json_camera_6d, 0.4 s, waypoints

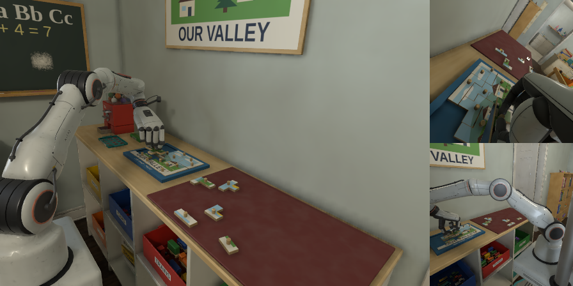R -269 29 1163, -3 95 32, 63 26 -73, 0, tips 23 50 154, 26 78 156, 9 64 89, -15 60 80, -32 59 72. Base. Camera 479, 5 -94 -33
{"arm": {"position": [-0.269, 0.029, 1.163], "rotation": [0.773, -0.180, 0.608, 0.634, 0.260, -0.728], "gripper": 0.000, "thumb": [0.023, 0.050, 0.154], "index": [0.026, 0.078, 0.156], "middle": [0.009, 0.064, 0.089], "ring": [-0.015, 0.060, 0.080], "little": [-0.032, 0.059, 0.072]}, "base": [0.000, 0.000, 0.000]}

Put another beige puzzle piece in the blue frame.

{"arm": {"position": [-0.274, 0.048, 1.174], "rotation": [0.786, -0.163, 0.597, 0.617, 0.273, -0.738], "gripper": 0.000, "thumb": [0.025, 0.055, 0.152], "index": [0.027, 0.073, 0.154], "middle": [0.009, 0.064, 0.090], "ring": [-0.015, 0.061, 0.079], "little": [-0.031, 0.059, 0.072]}, "base": [0.000, 0.000, 0.000]}
